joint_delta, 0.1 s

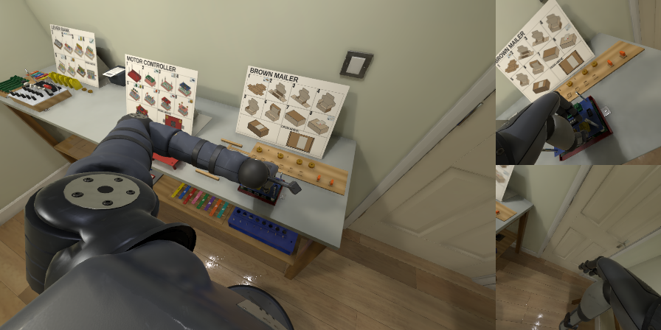R joints -8 65 54 127 79 -105 16, 358 -452 331, 0 0 -100, 100 0 0, 96, tips 15 -12 123, 21 106 124, 4 106 125, -13 107 122, -28 104 102. L joints 54 58 -84 131 22 -83 92, 437 216 69, 1 -1 -100, -97 -25 -1, 10, tips 15 -29 124, 16 -62 126, 6 -45 63, -10 -42 56, -22 -42 51. Torso joints 735. Base. Head 38 50. Camera 110 48 621, 50 40 -77, 62 -78 0

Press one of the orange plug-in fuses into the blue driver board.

R500500499499500501500500 L541503524511557503434499t500498500i499497500m500501505r500501504l501502506 B500500500 E499500
